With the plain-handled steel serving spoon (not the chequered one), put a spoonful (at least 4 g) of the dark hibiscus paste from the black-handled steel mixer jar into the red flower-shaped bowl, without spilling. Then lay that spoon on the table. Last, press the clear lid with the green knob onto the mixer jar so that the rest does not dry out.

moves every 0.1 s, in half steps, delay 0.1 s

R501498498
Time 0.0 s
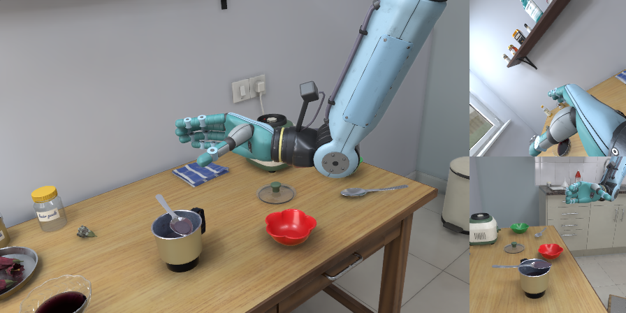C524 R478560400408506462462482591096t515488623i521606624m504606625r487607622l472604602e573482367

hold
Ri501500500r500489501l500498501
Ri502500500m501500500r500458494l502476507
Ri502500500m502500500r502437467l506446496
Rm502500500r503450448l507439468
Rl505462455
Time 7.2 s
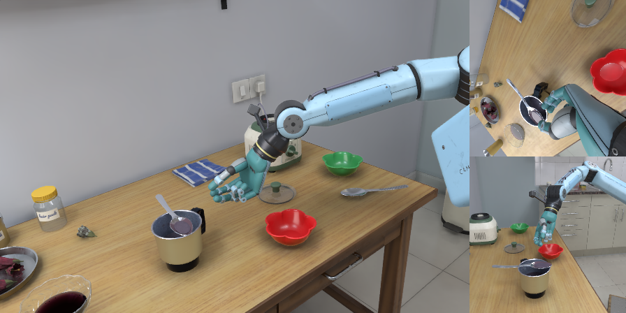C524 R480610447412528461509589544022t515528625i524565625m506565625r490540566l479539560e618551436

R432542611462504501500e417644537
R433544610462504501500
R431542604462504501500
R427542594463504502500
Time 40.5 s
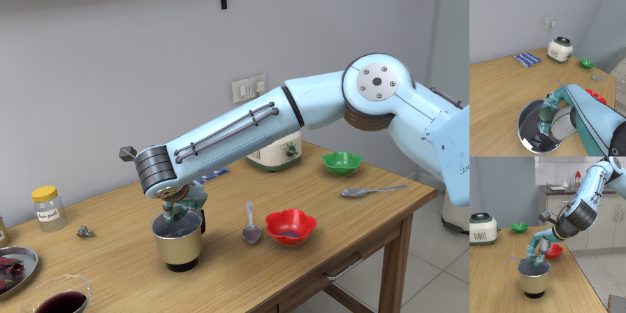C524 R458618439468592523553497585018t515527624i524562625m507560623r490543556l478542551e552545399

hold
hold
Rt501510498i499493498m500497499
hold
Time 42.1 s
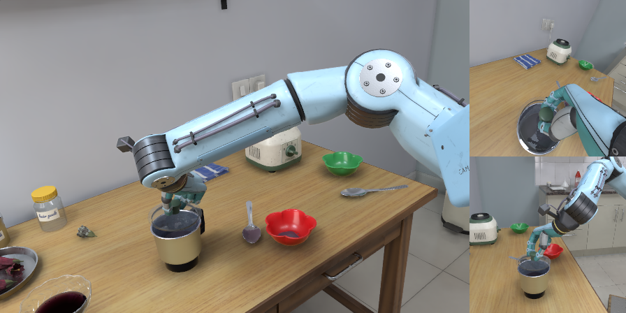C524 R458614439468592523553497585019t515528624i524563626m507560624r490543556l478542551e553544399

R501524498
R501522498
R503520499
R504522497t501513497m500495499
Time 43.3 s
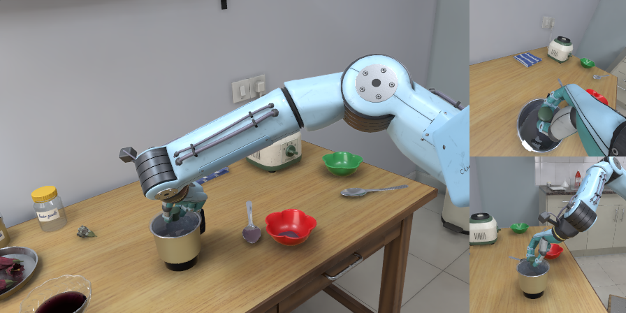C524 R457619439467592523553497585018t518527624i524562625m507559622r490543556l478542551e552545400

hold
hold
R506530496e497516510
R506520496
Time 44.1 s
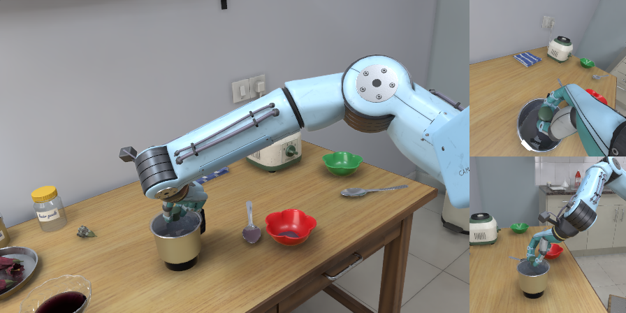C524 R457619439468592523553497585018t518528624i524562625m507559622r490543556l478542551e552546400

R503494499
hold
hold
R501494498
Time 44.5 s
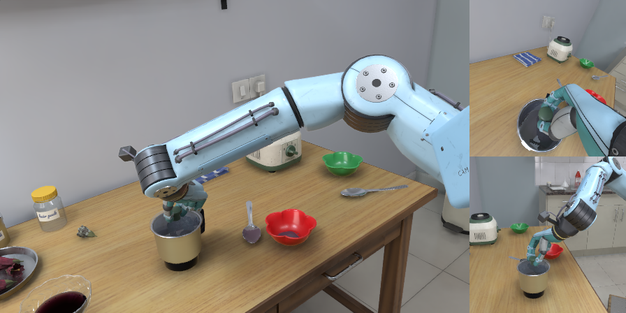C524 R458618439469592523553497585018t517528624i524563625m507560623r490543556l478542551e552546400

hold
hold
hold
R504492497
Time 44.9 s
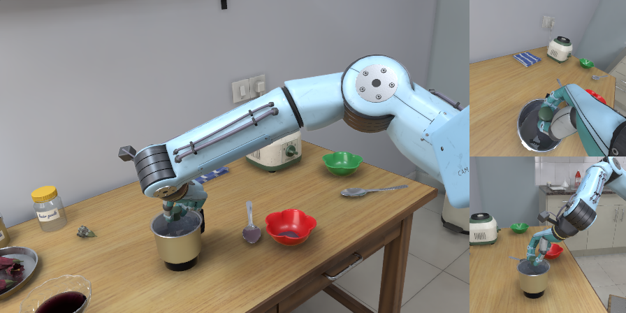C524 R457618439469592523553497585018t516528624i524563625m507560623r490543556l478542551e552546400

Rt502515496m499494498
hold
R501494498
R501494498
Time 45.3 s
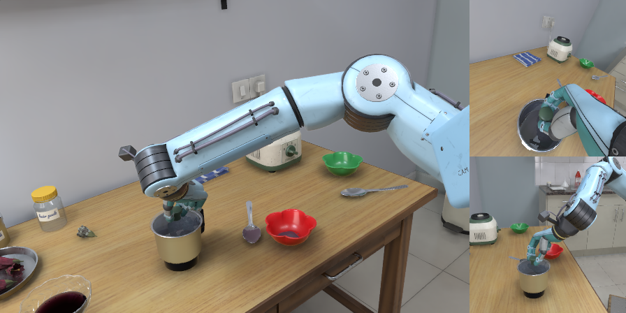C524 R458618439469592523553497585018t516529624i524563625m506560624r490543556l478542551e552545400

hold
hold
R501498498t503511497i499492498m500495498
R500500500t501504499i500497499m500498499
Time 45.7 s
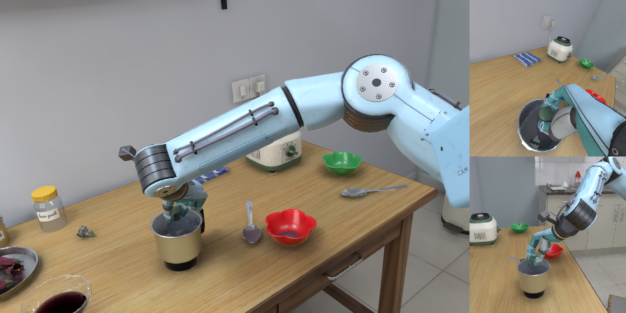C524 R457618439469592523553497585018t516529624i524563625m506560624r490543556l478542551e552545400

Rt500499500i500501500m500501500
R501500498
Ri500501500m500502501
Rt500500499i500501500
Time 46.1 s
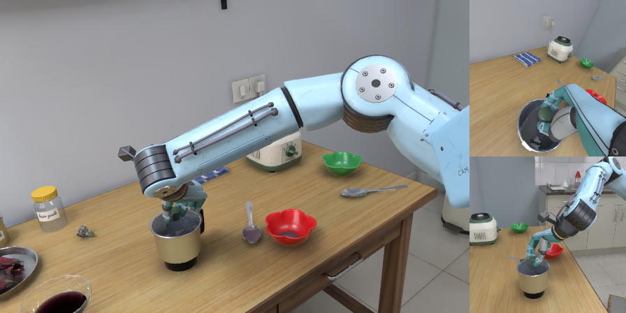C524 R457618439468592523553497585021t516526624i524565626m506560623r490543556l478542551e552546400

Rt500498500i500503500m500505501
Rt500494500i500508499m500512501r500498502l501499502
Rt499489501i500510500m500519502r500499504l500499502
R503496499t498485500i500511500m500523502r500497504l501498505
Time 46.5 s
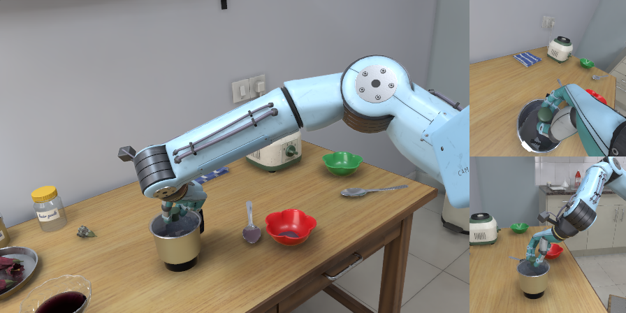C524 R457619439468592523553497585028t516523624i524568625m506563623r490543556l478542551e552546400

R503486499t499488500i500511500m500524501r500499506l500499503
R503472499i500509500m500521500r500500504l501498504
R509446495501498503500t500499500m500511499r500500504l501498503
R519422489502496505500m500496500l501499503e538452496
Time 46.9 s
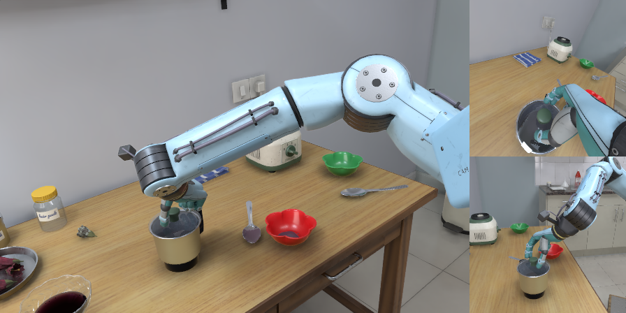C524 R457617439469592523553497585063t515509624i524582625m506591625r490540563l478540556e552545399

R543404476503490512500m500491501r500500502e572418498
R567400464505484518500m500491501e605392494
R584402452507480521500r500500501l500500501e626378484
R589412450507478521500
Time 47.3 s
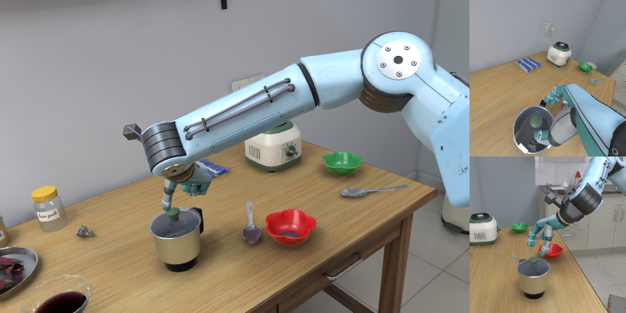C524 R462605436463590523550499587061t515509624i524584625m506586625r490540565l479539559e561535399

R574432458506482519500
R555450469505488513500
R532472480
R516484490501496503500
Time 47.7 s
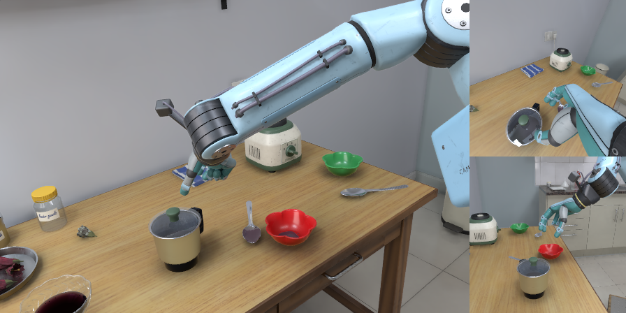C524 R473593430451585522541500591060t515509624i524584625m506584625r490540566l479539559e578519395

hold
hold
hold
hold
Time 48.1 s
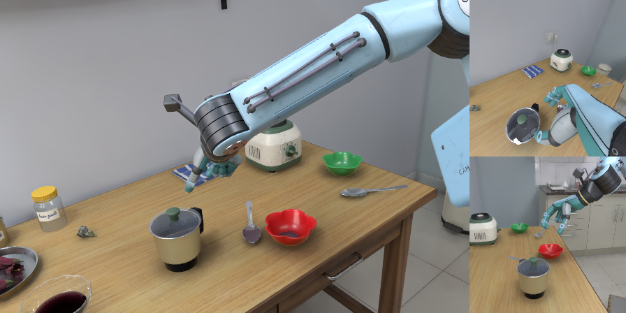C524 R475591429450584521540500592060t515509624i524584625m506584625r490540566l479539559e581517394

R501498498
hold
hold
hold
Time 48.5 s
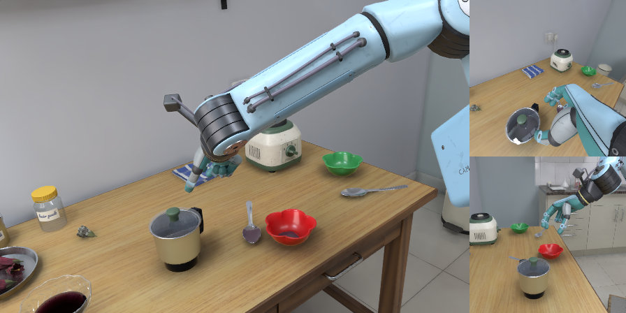C524 R475591429450584521539500592060t515509624i524584625m506584625r490540566l479539559e581517394

hold
hold
hold
hold
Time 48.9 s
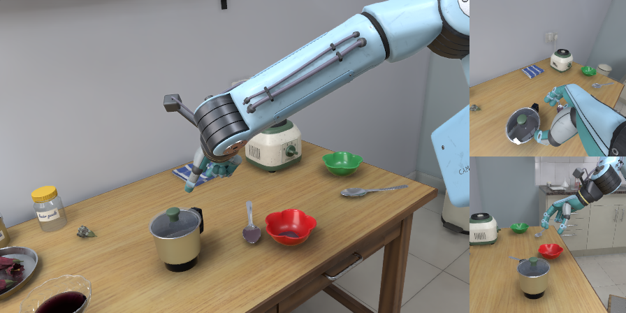C524 R475591429450584521539500592060t515509624i524584625m506584625r490540566l479539559e581517394

hold
R501498498
hold
hold
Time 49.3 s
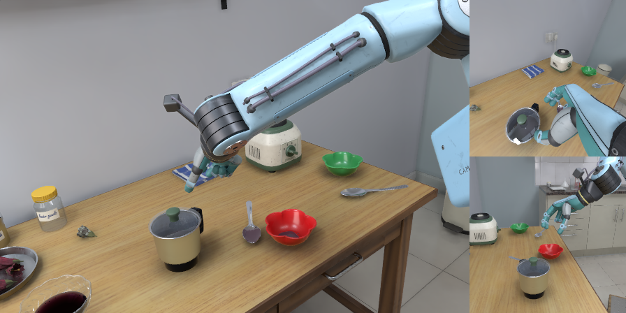C524 R475591429450584521539500592060t515509624i524584625m506584625r490540566l479539559e581517394

hold
hold
hold
hold
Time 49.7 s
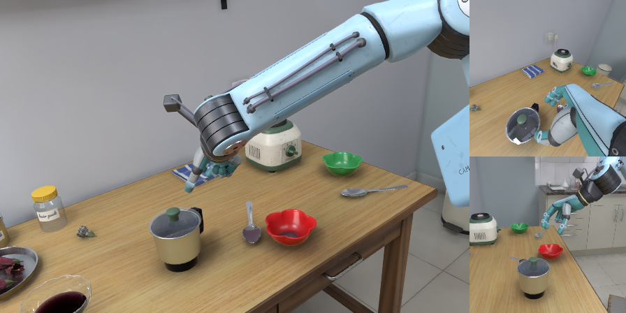C524 R475592429450584521539500592060t515509624i524584625m506584625r490540566l479539559e581517394

done
